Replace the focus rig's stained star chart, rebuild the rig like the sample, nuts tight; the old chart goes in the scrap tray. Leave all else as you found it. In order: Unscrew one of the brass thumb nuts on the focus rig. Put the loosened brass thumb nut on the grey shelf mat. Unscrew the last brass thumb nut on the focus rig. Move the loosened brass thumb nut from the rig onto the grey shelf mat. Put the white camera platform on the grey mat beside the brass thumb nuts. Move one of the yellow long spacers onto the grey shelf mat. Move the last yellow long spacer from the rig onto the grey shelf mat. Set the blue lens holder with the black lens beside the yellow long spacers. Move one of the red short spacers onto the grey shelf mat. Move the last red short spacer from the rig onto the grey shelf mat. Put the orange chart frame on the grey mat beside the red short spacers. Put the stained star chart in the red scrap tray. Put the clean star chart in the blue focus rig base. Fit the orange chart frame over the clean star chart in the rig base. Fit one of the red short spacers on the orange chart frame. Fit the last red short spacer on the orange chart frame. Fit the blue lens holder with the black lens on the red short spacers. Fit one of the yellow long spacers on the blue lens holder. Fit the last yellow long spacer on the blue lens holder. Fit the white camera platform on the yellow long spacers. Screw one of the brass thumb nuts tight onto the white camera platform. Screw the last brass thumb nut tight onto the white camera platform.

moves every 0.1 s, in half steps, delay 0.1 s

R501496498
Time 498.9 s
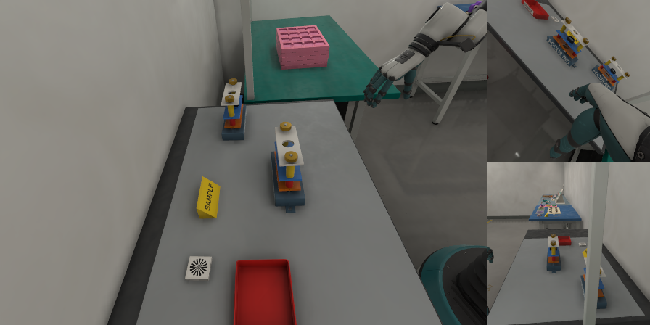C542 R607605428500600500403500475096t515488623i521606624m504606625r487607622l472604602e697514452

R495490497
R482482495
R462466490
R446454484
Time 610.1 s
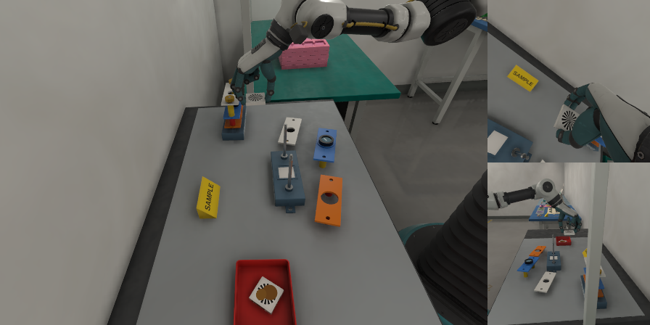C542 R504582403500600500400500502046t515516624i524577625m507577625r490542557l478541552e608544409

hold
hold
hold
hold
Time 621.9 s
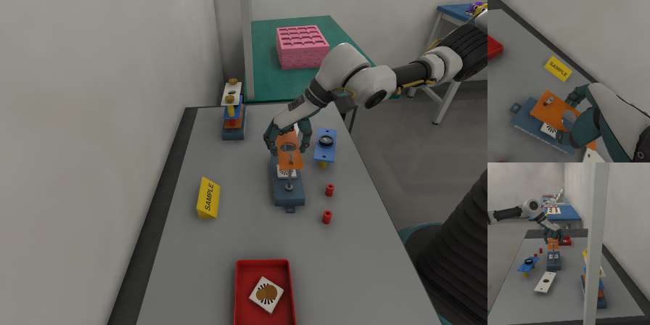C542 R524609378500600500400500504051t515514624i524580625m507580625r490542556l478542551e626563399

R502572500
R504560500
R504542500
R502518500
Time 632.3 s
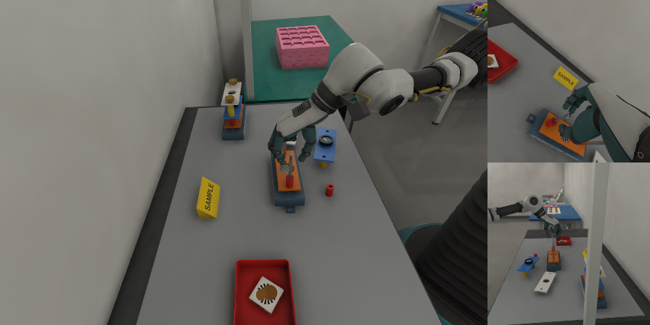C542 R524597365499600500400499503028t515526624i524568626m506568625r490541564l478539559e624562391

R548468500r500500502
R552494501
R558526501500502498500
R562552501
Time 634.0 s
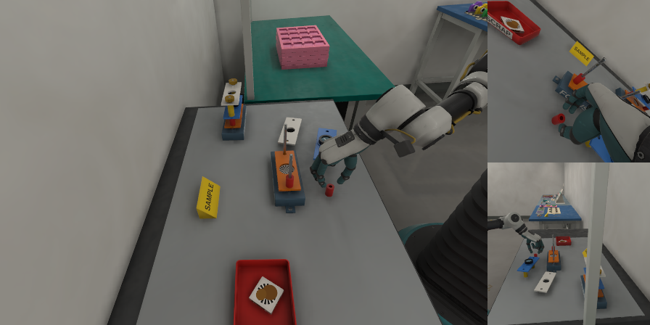C542 R550624366500600500400500504028t515526624i524568626m506568625r490540566l478539559e649574397

R500522496
R500520496t500506500i500493500m500495500
R502512498t500511500i500488500m500489500
R502504498t500506500i500494500m500494500
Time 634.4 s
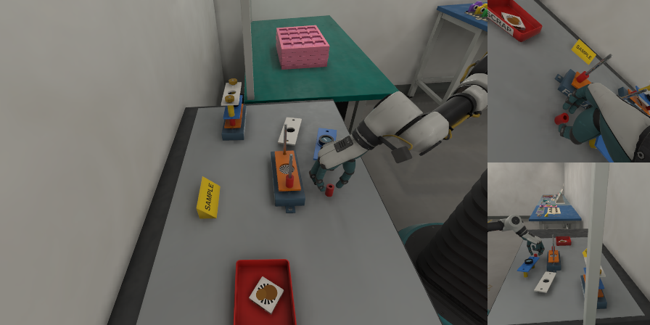C542 R550628365500600500400500504023t515528624i524565626m506566625r490540566l478539559e648574396

R502498500t501506499i499497499
Rt501510497i499497498m500498498r500500497l501500497
R502498500t501512496i499495498m500496498
Rt501510497r500500497
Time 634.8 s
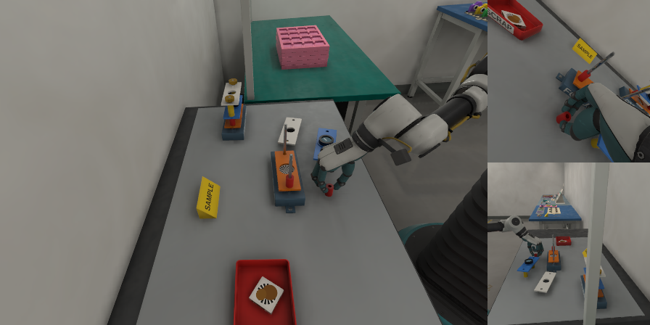C542 R550629366500600500400500504013t515533624i524561625m506562625r490540564l479539558e649574396

Rt501510497i499494498m500495498r500500497l501500498
Rl501500498
Rr500500497l500500498
R502486498r500500497l500500498
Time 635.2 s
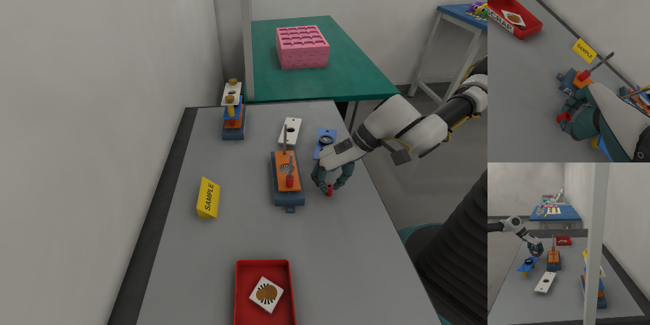C542 R550629366500600500400500504012t515534624i524561625m506562625r490540561l479539555e648574396

R502466498
R497436506r500501497l500501498
R489410515
R475398532
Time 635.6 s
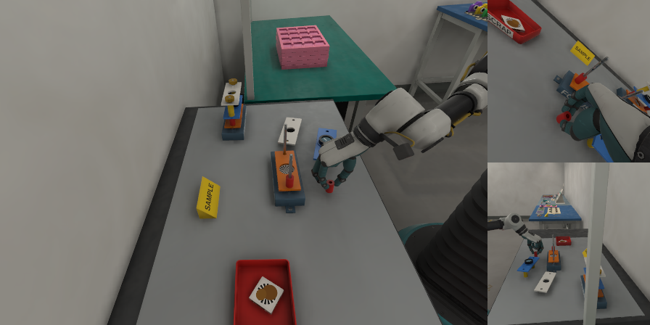C542 R549621366500600500400500504012t515534624i524561625m506562625r490541558l479540553e647574398

R458400548r499501499l500501499
R448408564
R444412569
R444414569r500502499l500501499
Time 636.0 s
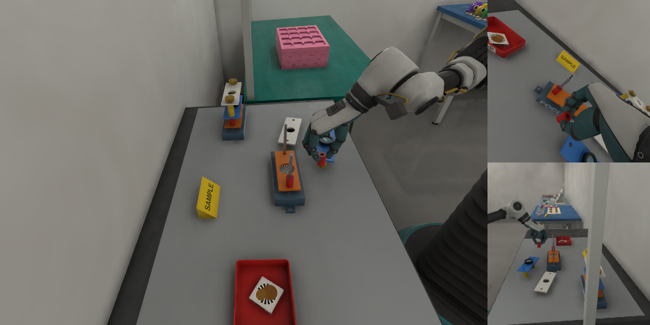C542 R541603376500600500400500504012t515534624i524561625m506562625r490542557l478541552e637568410

R442414569
R444430567
R446456565
R457486552
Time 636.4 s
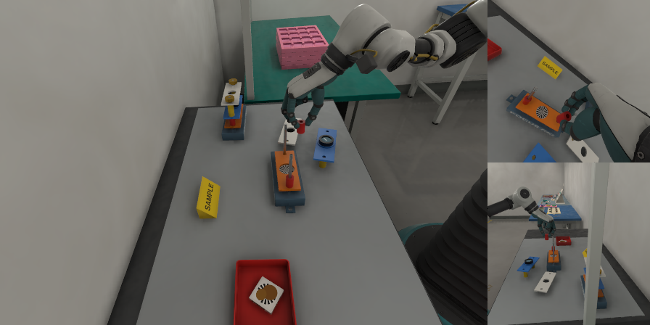C542 R530589390500600500400500504012t515534624i524561625m506562625r490543556l478542551e626558420

R473506536
R488512517
R497508506
hold
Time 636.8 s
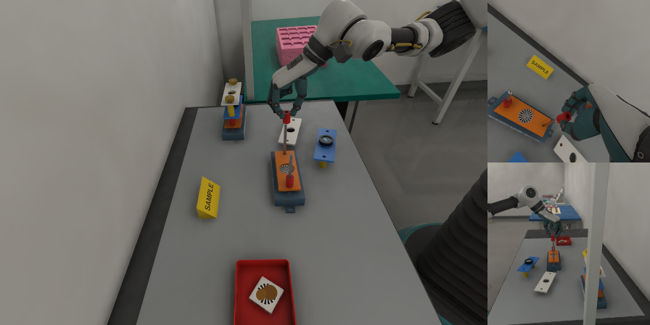C542 R524590396500600500400500504012t515534624i524561625m506562625r490543556l478542551e624556422

hold
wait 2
R502498498
R502500498
R502504498
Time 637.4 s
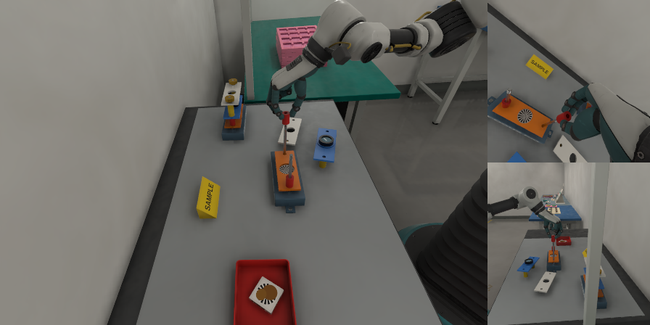C542 R524591396500600500400500504012t515534624i524561625m506562625r490543556l478542551e624556422

R502506498
R502508498
R502506500
hold
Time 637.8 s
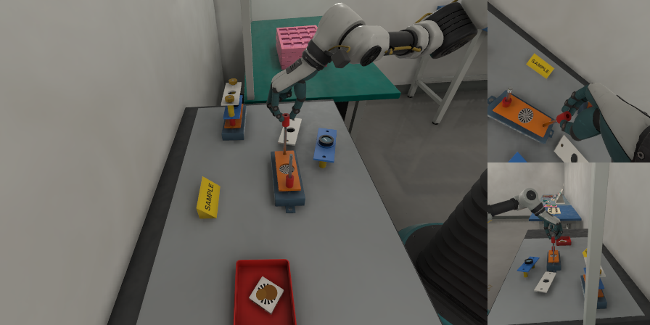C542 R524593396500600500400500504012t515534624i524561625m506562625r490543556l478542551e625557421

R504498500
hold
Rt500510497i500495499
hold
